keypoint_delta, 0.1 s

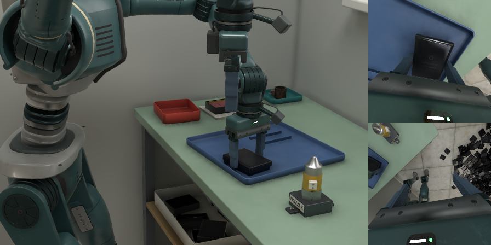R 87 342 1051, 0 100 0, -7 0 -100, 110. L 166 638 1431, 1 100 1, -80 1 -60, 75. Base. Camera 1514, 0 35 94, 100 -1 0

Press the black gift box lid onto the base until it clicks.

R501500500499501500499501500 L500504500502500504494500498 B500500500
